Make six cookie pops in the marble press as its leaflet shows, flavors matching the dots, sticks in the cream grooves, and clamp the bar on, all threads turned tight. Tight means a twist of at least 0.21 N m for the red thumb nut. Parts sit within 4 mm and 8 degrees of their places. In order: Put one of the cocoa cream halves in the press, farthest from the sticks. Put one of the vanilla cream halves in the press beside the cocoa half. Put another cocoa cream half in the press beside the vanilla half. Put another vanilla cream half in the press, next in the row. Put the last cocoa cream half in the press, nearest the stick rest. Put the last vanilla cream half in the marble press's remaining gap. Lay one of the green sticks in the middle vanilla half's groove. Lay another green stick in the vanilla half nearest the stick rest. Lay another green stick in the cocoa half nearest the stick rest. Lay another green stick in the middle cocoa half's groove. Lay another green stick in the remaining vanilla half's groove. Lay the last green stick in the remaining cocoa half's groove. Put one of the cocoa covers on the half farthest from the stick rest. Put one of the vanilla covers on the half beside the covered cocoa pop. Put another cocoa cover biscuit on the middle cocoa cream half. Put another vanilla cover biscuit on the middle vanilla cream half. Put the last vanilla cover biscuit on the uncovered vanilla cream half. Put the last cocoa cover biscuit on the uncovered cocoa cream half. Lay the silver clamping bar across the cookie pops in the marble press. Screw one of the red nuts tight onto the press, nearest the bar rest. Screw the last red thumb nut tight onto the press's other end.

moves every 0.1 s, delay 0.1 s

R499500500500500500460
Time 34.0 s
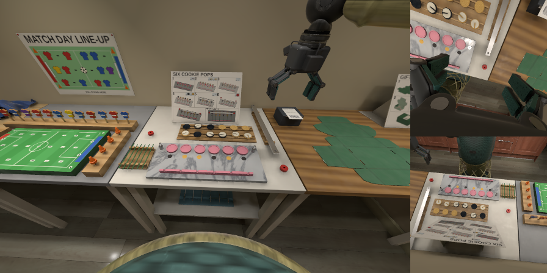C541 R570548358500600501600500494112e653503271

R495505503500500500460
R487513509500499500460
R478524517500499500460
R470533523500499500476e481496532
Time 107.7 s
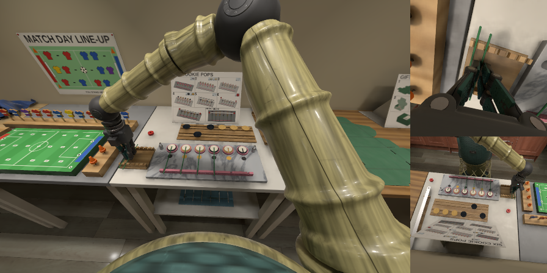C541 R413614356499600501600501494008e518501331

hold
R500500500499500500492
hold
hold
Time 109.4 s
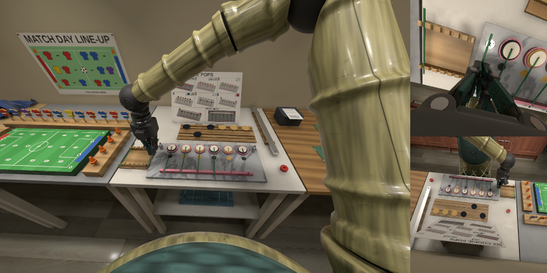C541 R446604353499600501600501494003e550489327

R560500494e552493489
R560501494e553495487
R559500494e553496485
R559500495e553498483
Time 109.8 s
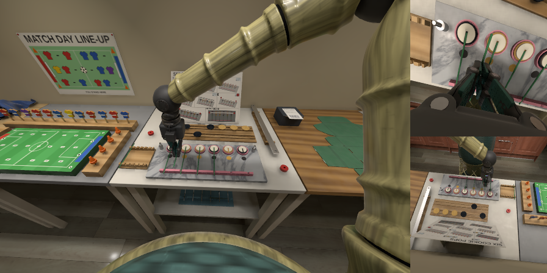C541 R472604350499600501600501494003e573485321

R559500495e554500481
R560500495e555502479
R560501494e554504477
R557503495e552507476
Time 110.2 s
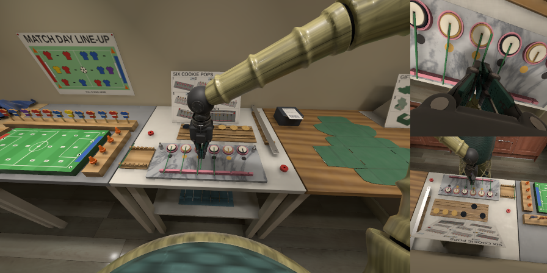C541 R502604347499600501600501494003e604486310

R553505495e547509477
R542507496e537509482
R530507497
R515505499
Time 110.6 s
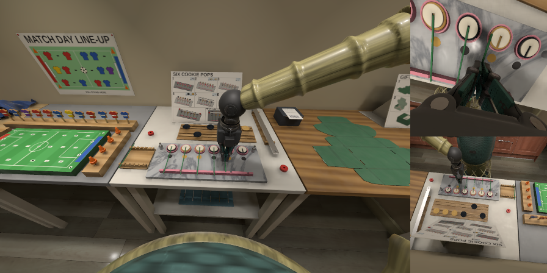C541 R521606345499600501600501494003e618490303

hold
hold
hold
R501505501500499500500
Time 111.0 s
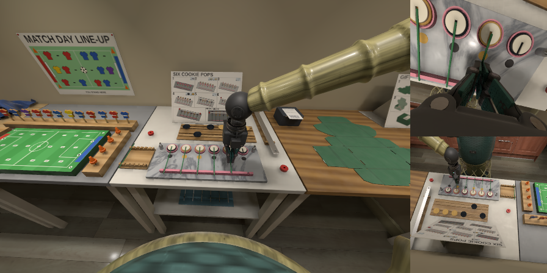C541 R525607345500600501600500493003e621490301

R502510502
R501511502
R500509501
R500507500
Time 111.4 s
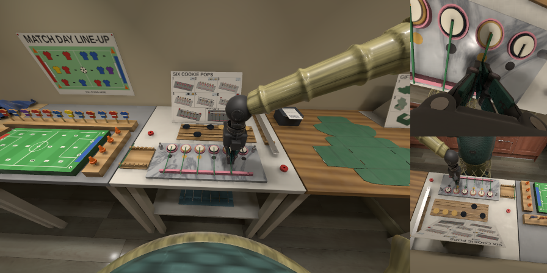C541 R526610345500600501600500494003e620491302

R500505500
R499504500
hold
hold
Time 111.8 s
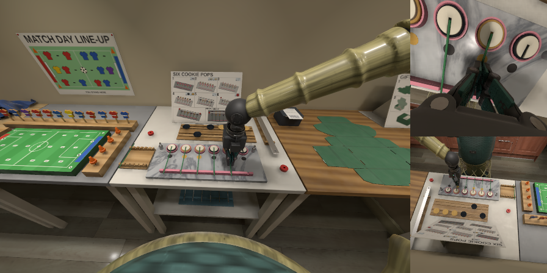C541 R526613346500600501600500494003e619491304

hold
R500500500500500500510
R500500500500500500509
hold
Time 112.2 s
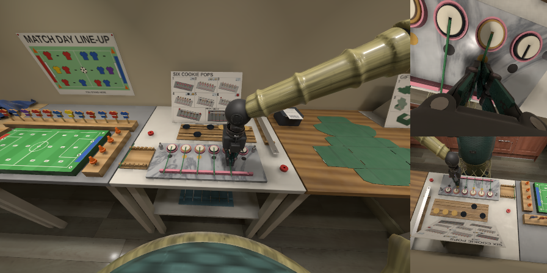C541 R526613346500600501600500494015e619491304

hold
R500499499
R500495500e504501498
R498489500e504499496
R492481500e499494495
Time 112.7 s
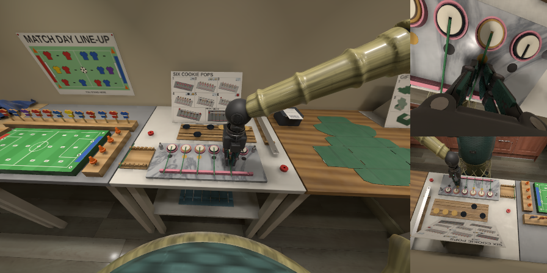C541 R526612346500600501600500494015e620491303

R483476501e490490497
R465481503e472488509
R449489505e455488521
R440496506e445490526
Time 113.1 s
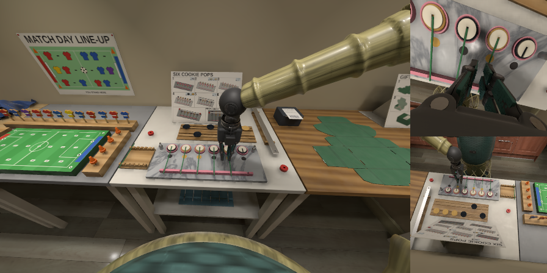C541 R514603347500600501600500494015e608486307

R438499506e443493526
R439500505e444497524
R438500505e444499521
R438501505e444501519
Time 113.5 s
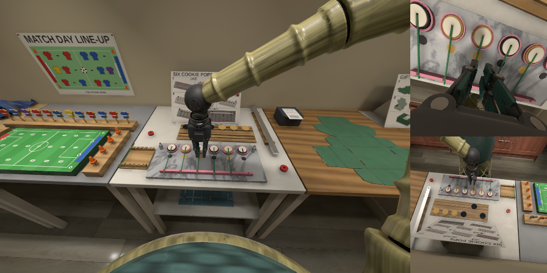C541 R491602349500600501600500494015e589484315

R438500505e445503517
R439500506501501501500e446506515
R438501506e447508513
R438500506e446510511
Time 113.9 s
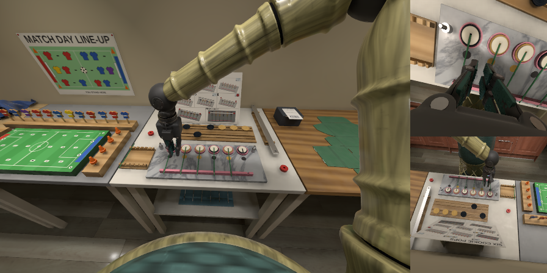C541 R463602352500600501600500494015e564485323

R438500506e447512509
R438500505e447513507
R439501506e447515505
R440504506e448518504
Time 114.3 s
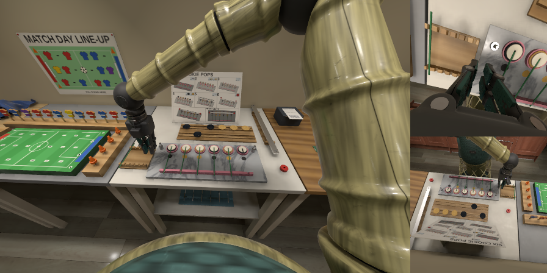C541 R432602354500600500600500494015e534492328

R444508505e451520503
R456511504e461518502
R470511503e472514502
R485507502e486508501
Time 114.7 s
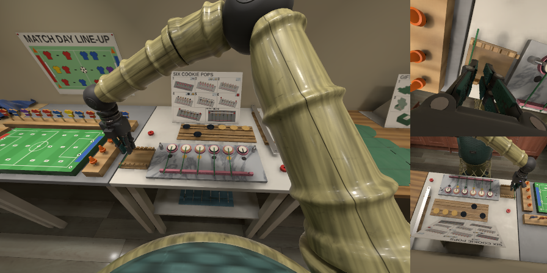C541 R411606356500600500600500494015e517500330

Re497502500
hold
R501499501
hold
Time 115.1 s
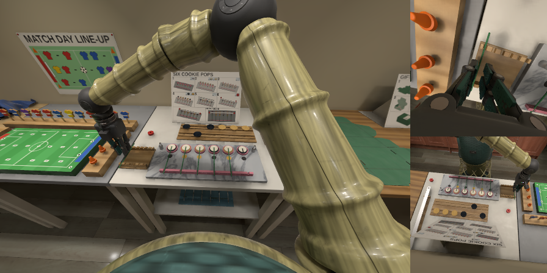C541 R408607357500600501600501494015e516501330

hold
R500506501500500500494
R500512503
R500514503
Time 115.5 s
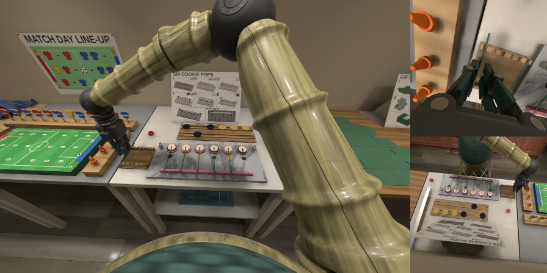C541 R408609357499600501600501494008e515501330

R500512502
R499509500e498506504
R499506500
R500504500
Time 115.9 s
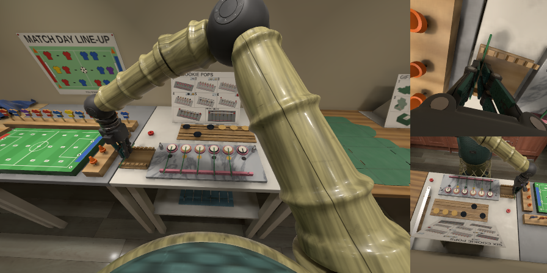C541 R408614358500600501600501494008e514504332

R500502499
hold
hold
hold
R501500500500500500492
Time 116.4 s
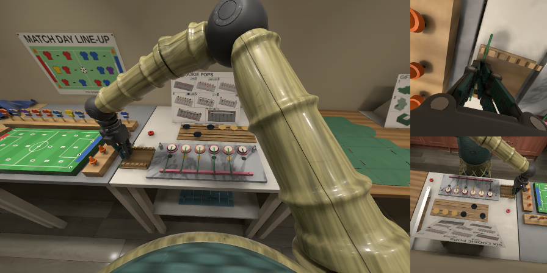C541 R408615358499600501600501494008e514504332

hold
R500500500
hold
R500497500
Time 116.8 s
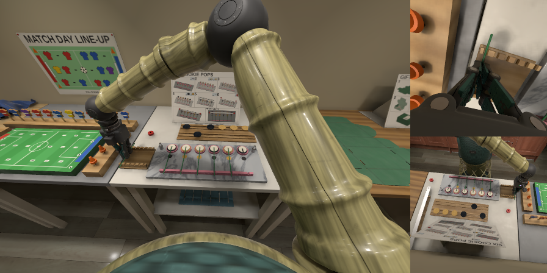C541 R408615358499600501600501494003e514504332

R500492500
R503484499
R510476498
R525476498e528483497
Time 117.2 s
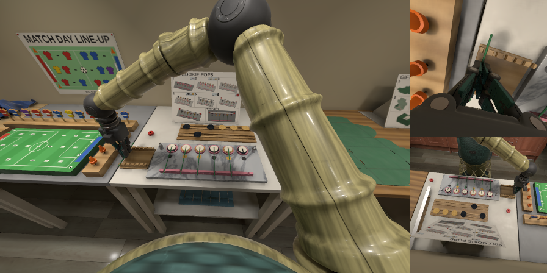C541 R409610358499600501600501494003e517500330

R545483496e544481499
R559492495e553481499
R563496495e555482497
R563499494e554485496
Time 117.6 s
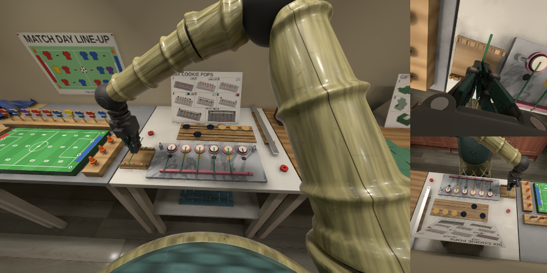C541 R426604356499600502600501494003e532494329

R563500494e554487494
R564500494e554489492
R564500494e555491489
R563500494499500499500e555493487
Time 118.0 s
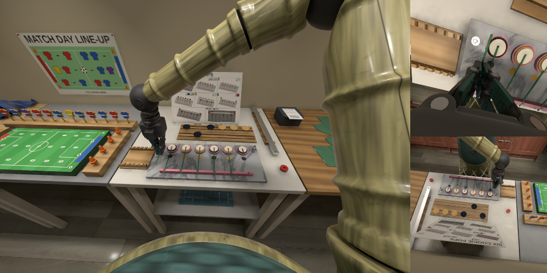C541 R457603353499600502600501494003e563486324

R563501494e556495486
R563500495e556496484
R563500494e557499481
R564500494e558502478
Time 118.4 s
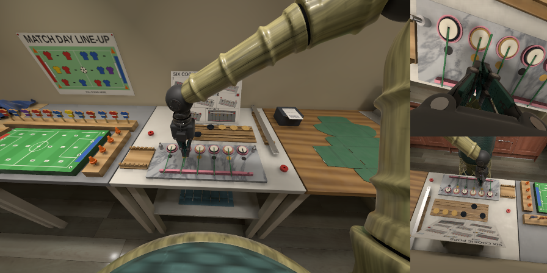C541 R485604350499600501600501494003e589485316

R563500494e557504476
R563500494e557506473
R563500494e557509470
R562501495e556512469
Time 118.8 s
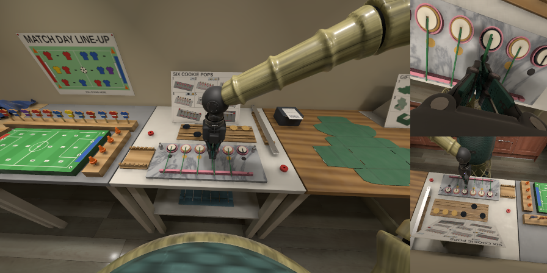C541 R513603347499600501600501494003e615488304

R560503495e553515468
R552506495499499499500
R540508496
R524507498500500499500
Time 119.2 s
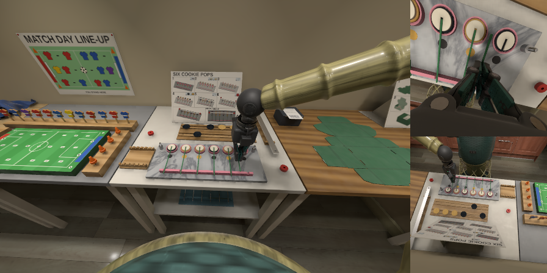C541 R535605345498600501600502494003e632494293

R510503500
hold
hold
R499500500
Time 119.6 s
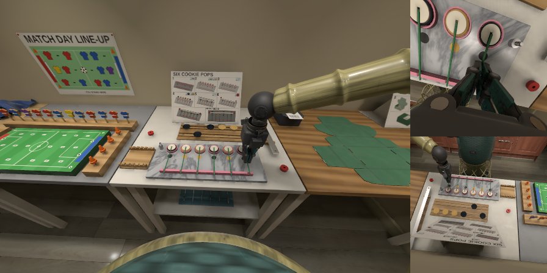C541 R542606344499600501600501494003e636495290

hold
hold
hold
R499500500
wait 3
R501505501
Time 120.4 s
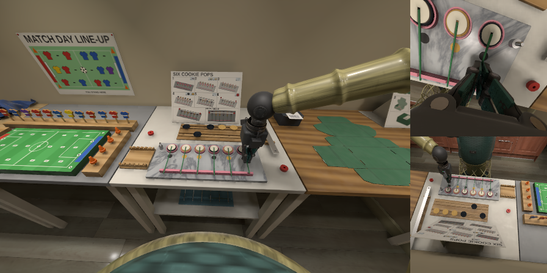C541 R542607344499600501600501494003e636495290

R502510502e500504506
R502511501500500499500e500504507
R501510500e499503505
R500508500
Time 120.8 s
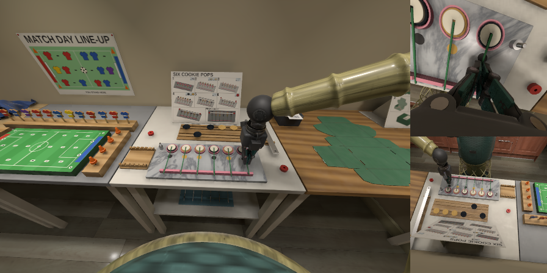C541 R543611345500600501600500494003e636497292

R499505500501500500500
R499503500
R500502500
hold
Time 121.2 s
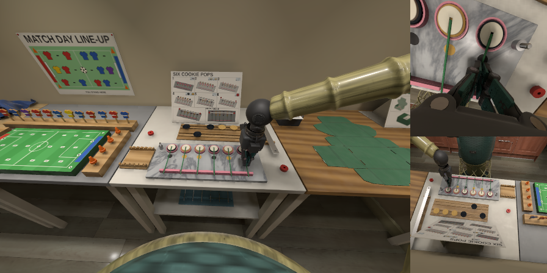C541 R543613345500600502600500494003e635497293

hold
hold
R499499500500500500540
R499499500500500500540
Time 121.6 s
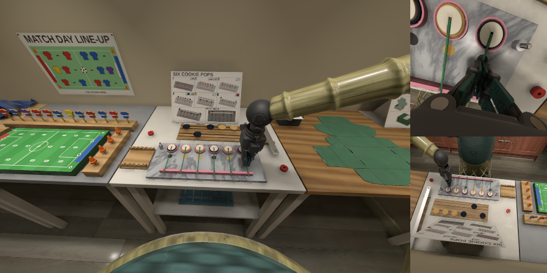C541 R543613345500600502600500494003e635497293

R500500500500500500540
R500500500500500500531
hold
hold
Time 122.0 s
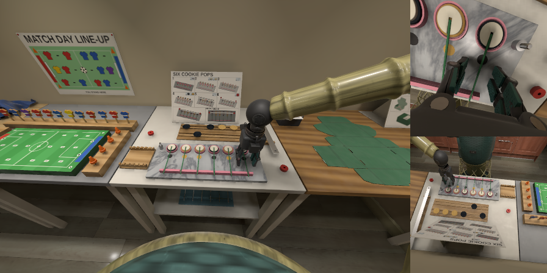C541 R543613345500600501600500494052e635497293

R500497500
R500493500
R496489505500496500500
R491487514500489500500
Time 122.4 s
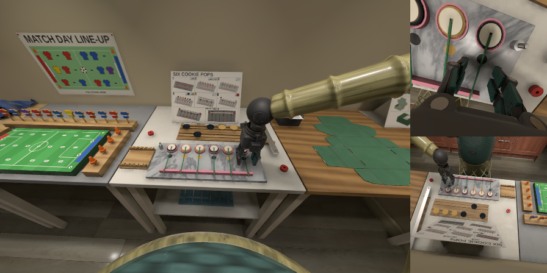C541 R542610346500600502600500497052e635496293

R485489528499481499500e490506520
R478493541500473499500e483511533
R473499549500469500500e477513539
R471500551500468500500e474515540
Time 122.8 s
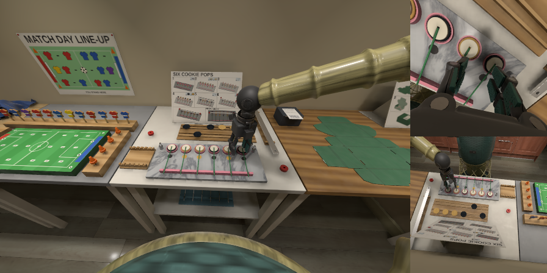C541 R534607362500600501594499534052e628500305

R471500552500468500500e474518539
R472500552501468501500e474520537
R472500552501467501500e473520535
R471500552501467500500e470521534
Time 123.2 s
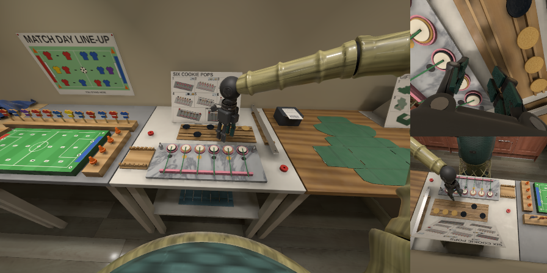C541 R523607382500600500571500570052e619506318

R471501551501468500500e469522533
R473501549501469500500e470521530
R477500543501473500500e473518524
R482500533502480500500e479515518
